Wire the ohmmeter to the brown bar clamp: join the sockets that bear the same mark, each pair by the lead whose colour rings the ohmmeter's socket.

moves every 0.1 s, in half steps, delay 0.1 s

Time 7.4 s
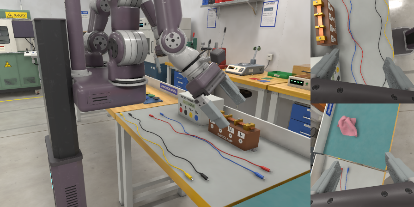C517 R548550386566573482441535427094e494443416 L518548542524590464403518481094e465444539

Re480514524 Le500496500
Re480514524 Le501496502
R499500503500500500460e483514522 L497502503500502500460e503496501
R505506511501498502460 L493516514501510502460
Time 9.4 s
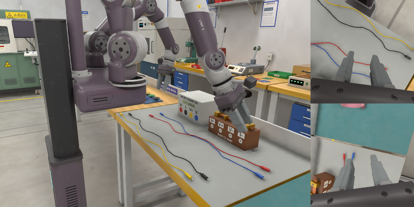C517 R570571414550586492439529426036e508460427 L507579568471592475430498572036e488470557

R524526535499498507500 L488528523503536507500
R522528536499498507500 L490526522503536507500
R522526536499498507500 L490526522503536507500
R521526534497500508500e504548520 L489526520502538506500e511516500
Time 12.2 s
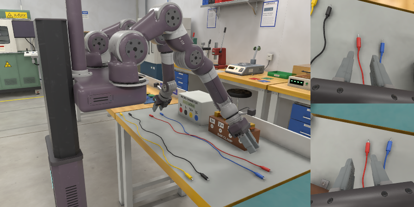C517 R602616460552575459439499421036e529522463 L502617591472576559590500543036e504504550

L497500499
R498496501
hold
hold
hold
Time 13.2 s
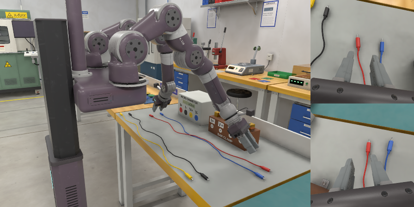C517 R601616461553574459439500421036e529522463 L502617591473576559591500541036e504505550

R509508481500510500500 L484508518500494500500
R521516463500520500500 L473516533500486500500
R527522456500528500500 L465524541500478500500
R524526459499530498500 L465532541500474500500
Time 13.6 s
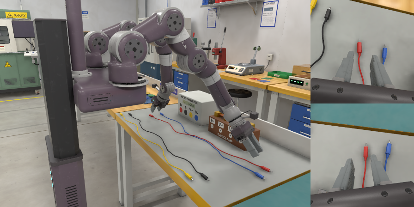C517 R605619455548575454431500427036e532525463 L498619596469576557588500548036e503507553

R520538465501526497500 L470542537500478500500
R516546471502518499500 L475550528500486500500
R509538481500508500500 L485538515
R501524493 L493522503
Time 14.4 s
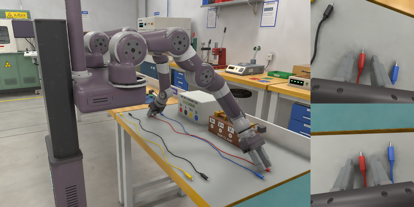C517 R609630448540574447420500440036e540538462 L492630603461576552581500559036e499519561

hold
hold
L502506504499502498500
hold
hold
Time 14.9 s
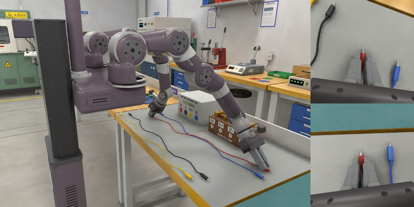C517 R609630448540574446420500440011e540538462 L492630602460576552580501560011e499520561

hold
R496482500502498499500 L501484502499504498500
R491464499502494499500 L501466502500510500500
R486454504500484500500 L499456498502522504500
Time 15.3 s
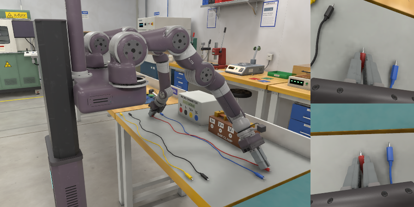C517 R609628448541575448421501439011e539537462 L492628603462576553582500558011e499518561

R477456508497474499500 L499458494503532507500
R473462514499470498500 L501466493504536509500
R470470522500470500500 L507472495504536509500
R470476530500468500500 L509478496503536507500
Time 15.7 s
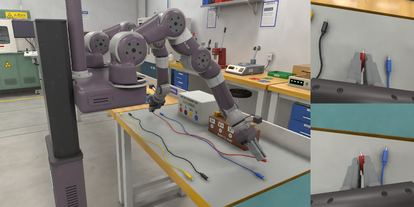C517 R604619451551574456434501425012e535524460 L493621602471573562592504538011e499510559

R468480538500468500500 L511482495501536508500
R464484544500470500500 L513484494501536508500
R461486547500470500500 L515484494503536507500
R459488552500470500500 L517486495503536507500
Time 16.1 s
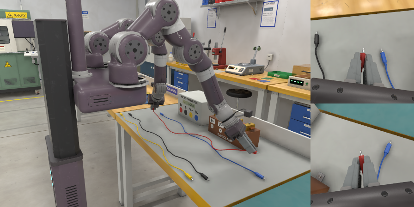C517 R597616460560574468452501412011e527517461 L496617601485571568599510512011e499507557

R459488557500470500500 L520488496503536507500
R457490562500468500500 L520492496501536508500
R455494567500468500500 L524492496503536507500
R453496572500468500500 L524494496503536507500
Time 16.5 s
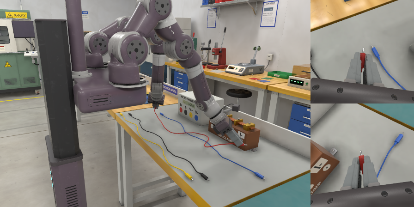C517 R589614472565574483474500403011e519513462 L501615600499570572598515486011e498505556

R452496575500468500500 L526496495503536507500
R451498578500470500500 L528498494501536508500
R451500580503470501500 L531498496501536508500
R453502583503470501500 L533500497503538507500
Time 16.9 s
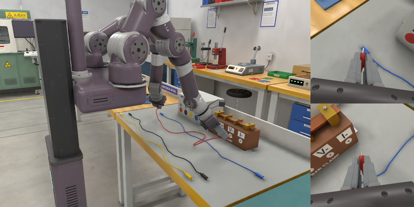C517 R578613489568574497496500400011e513511467 L507615599514569571589522461011e498505556

R455502582500472500500 L536502498503538507500
R457504582500472500500 L538504497501536508500
R457508584502472499500 L538506497501536508500
R460510585502470499500 L539510499503536507500
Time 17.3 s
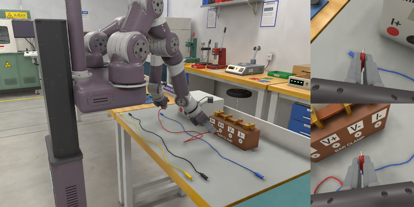C517 R569614506567574511517500401011e508511472 L515616599529569566574528439011e496506558

R463514586501470502500 L541512500503538507500
R471518584501470502500e517504560 L543516503501536508500
R482520580502470499500 L544520505501534508500
R494520557502478499500 L536520508500526504500
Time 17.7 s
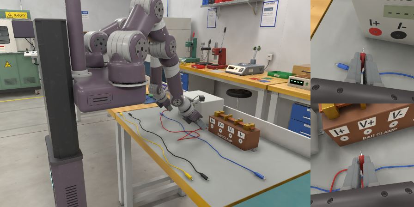C517 R562618524563574525538500407011e506514481 L524619600541570558554533422011e495509561

R504518531500486500500 L524518505499516503500
R506510515501492502500 L512508502501510502500
Le465514480
L499498498
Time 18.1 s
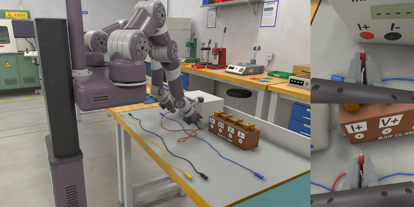C517 R562621531560574531546500411011e508518485 L529623601545571554544535417011e494512563

hold
hold
R502500499
hold
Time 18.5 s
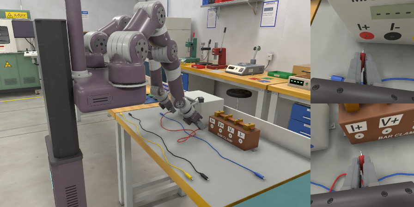C517 R562621531560574531546500411011e508518484 L529623601546571553543534417011e490513560

L500498496
hold
hold
hold
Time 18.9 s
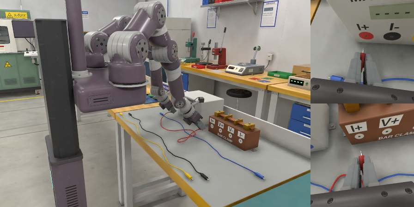C517 R563621531560574531546500411011e508518484 L529623601546571553544534417011e490513560

R511496504500502500500 L509496501500502500500
R524496511 L519494505
R530496513500502500500 L525494507499502498500
R528496514 L523496508
R522496510 L518496507
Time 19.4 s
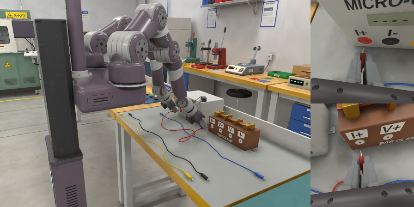C517 R567621533560574530545500411011e511519486 L533622602547571553543534416011e491514560

R516496506 L513498505
R516496506 L516496506
R517496508 L518496507
R522494510503500497500 L520494507501502497500
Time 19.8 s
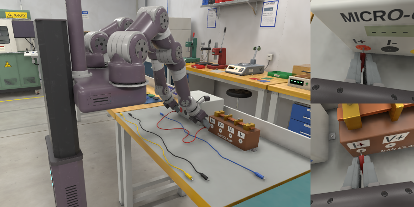C517 R571621535560574530545500411011e513520487 L536622604547571553543534416011e492515560

R523490514504500494500 L524492509504502494500
R521490513504500494500 L526490511
R523488514504500494500 L529490512504502494500
R526492515 L529490512
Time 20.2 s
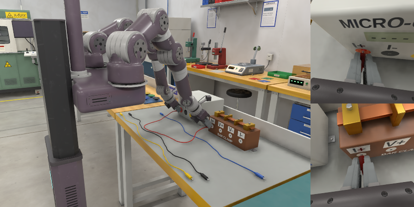C517 R573621536561574530545500411011e515521488 L538622605547571553543534416011e492516560

R527494517 L529494512
R524496516 L526496511e475524482
R521498513 L524498509
R520496511 L524496509
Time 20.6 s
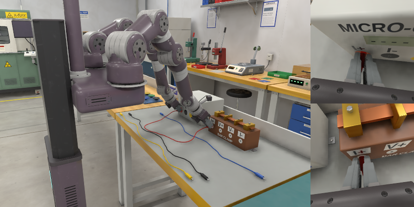C517 R574621537561573530545499410011e515522488 L539622605547571553543534417011e491517559

R517494510 L521496508
R504496505502500499500 L510496502500502500500
R493496499499500503500 L496498495499502503500
R489498496 L495498493
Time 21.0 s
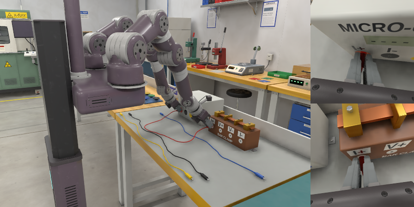C517 R574621537561573530545500410011e515522488 L539622605547571553543534416011e489517558

hold
hold
R492498497501498502525 L498498494500502500524
hold
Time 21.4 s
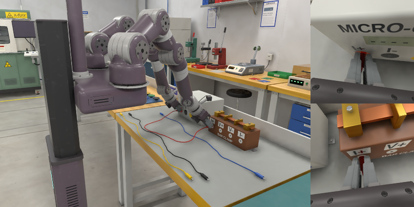C517 R574621537561574530544499410011e514521488 L539622605547571553543534416011e489517558

L496498495
hold
R498496496 L498496496498498501500
R493480490500504500500 L492480492499496498500
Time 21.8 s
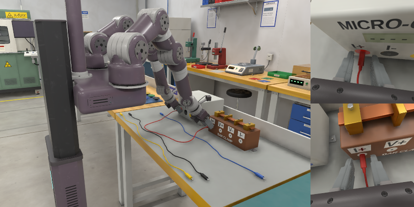C517 R573621537560574530545500411036e514521487 L538622605547571553542534416035e489517558

R488464481500510500500 L485464485499490498500
R487460469500522500500 L480460483498480494500
R493466457500532500500 L481464486497470493500
R502474449500538500500 L483472490496464491500
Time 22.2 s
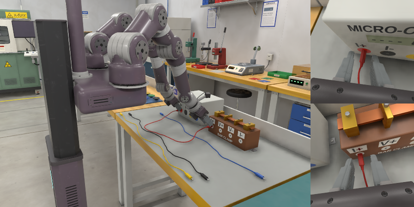C517 R571615533562574526538500407036e512514488 L535617602544571555549532419035e489511556

R507480440498538501500 L483478490496462491500
R509484431498538501500 L481482491496462491500
R513486423500538500500 L481486491496464491500
R518490414500540500500 L479488492496464491500
